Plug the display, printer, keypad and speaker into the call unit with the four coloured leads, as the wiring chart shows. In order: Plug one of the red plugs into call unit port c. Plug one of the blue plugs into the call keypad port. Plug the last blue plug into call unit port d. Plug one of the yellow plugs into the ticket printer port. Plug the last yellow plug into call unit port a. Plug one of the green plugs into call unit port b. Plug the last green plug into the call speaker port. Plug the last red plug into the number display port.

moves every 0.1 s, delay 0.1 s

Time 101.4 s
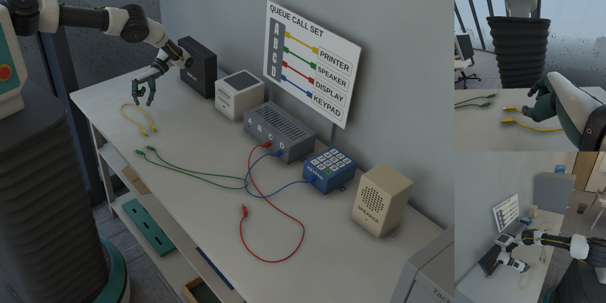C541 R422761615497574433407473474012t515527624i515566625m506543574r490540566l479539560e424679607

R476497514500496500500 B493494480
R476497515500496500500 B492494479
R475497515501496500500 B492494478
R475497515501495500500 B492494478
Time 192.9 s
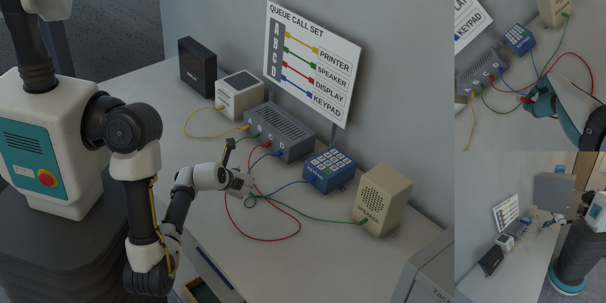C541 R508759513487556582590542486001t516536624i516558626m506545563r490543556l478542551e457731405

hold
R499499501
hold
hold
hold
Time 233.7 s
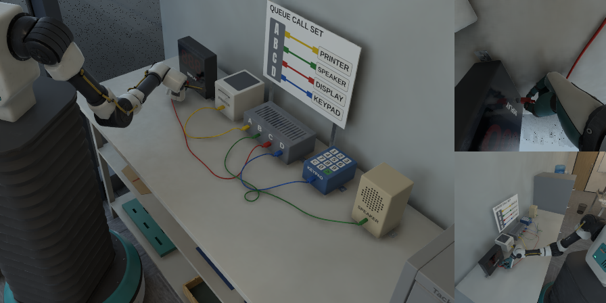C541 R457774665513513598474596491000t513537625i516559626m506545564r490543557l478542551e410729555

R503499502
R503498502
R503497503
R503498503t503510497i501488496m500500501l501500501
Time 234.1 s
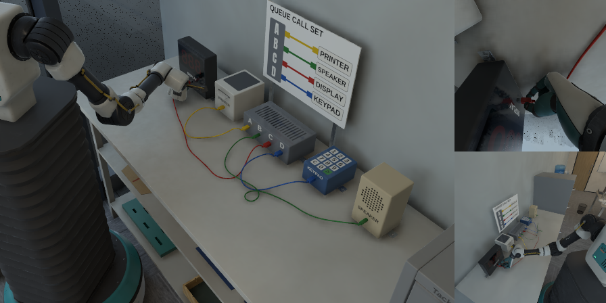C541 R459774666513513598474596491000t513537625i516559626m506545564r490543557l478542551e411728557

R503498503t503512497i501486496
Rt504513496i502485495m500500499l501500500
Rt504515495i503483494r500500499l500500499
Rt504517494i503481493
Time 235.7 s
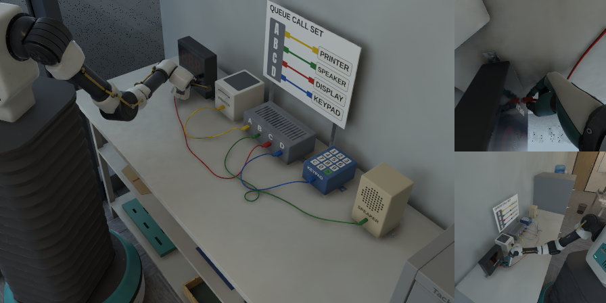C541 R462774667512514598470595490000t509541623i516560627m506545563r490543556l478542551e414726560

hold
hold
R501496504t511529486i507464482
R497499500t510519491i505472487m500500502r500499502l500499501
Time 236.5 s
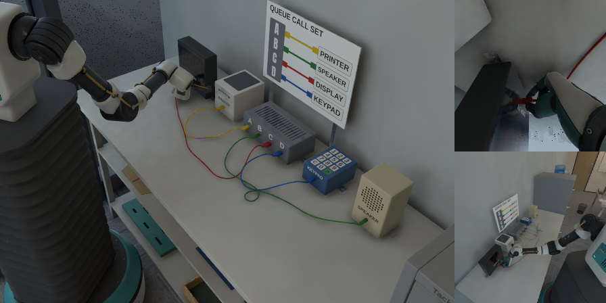C541 R462774667513513598472595491000t511537624i516560626m506544568r490542560l479540555e414727559

Rt501494500r500500502l500500502
Rt500499500i500501500r500500503
Rl500500502
Rr500499504
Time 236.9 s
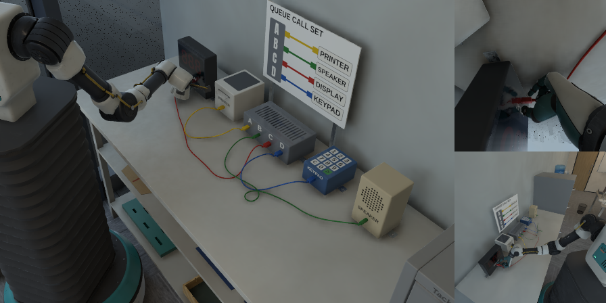C541 R462774667513513598472596491014t515526624i515568625m506543574r490541563l478539558e414727559

R499498499r500499504l500500502
R498498495
R496497489
R493495482
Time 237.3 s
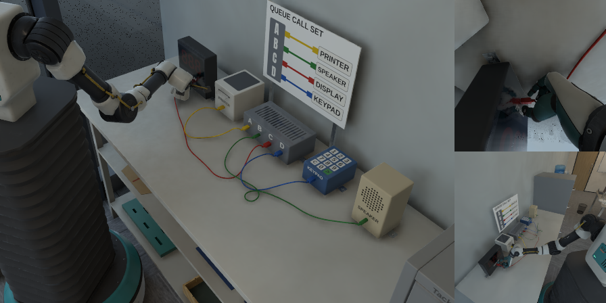C541 R461774665513513598472595491013t515527624i515567625m506543574r490540568l478539560e413728556

R491492476r499500500
R487489476500499499500r499500499
R482485482498497496500
R476476486495493492500r500500499
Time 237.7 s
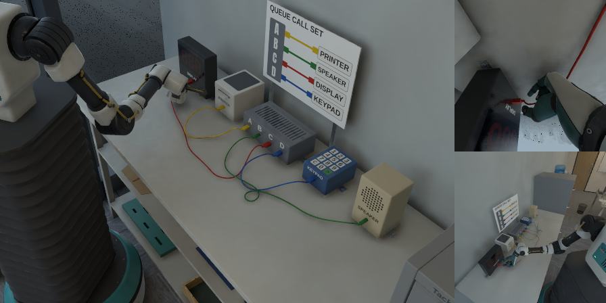C541 R457771657512514598473596490013t515527624i515567625m506543574r489540568l478539560e412731547

R469466487492490489500r500500499
R466459487490488486500l501500500
R465455487489487484500
R470459490490488486500r501500499
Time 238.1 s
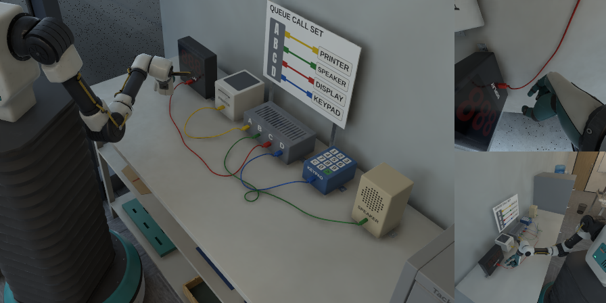C541 R444757651501525597493597475013t515527624i515567625m506543574r489540567l479539560e405734542

R477467493492491489500
R486478496495494493500
R493490499497497497500
hold
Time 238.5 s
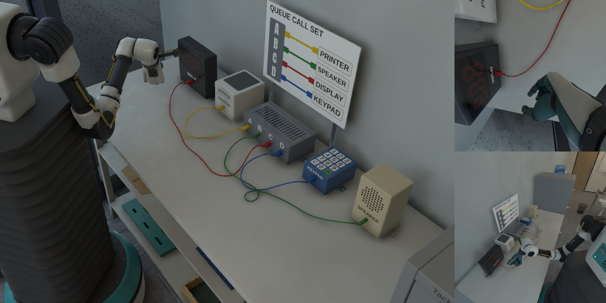C541 R436746647494535594509594466013t515527624i515567625m506543574r490540566l479539560e396735547

hold
hold
hold
hold
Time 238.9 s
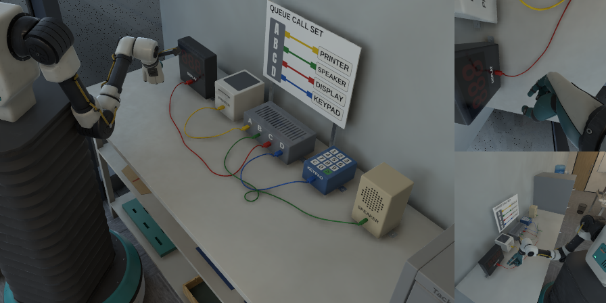C541 R436746647494535593509593465013t515527624i515567625m506543574r490540566l479539560e396735548

hold
hold
hold
hold
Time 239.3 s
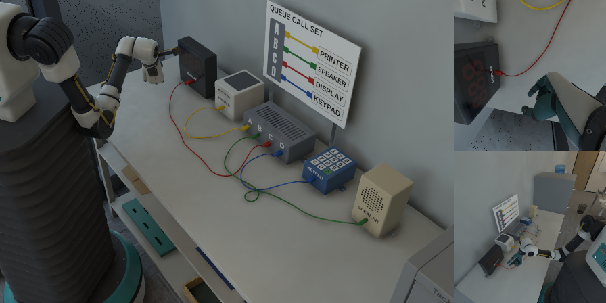C541 R436746648494535593509593465013t515527624i515567625m506543574r490540566l479539560e396735548

done
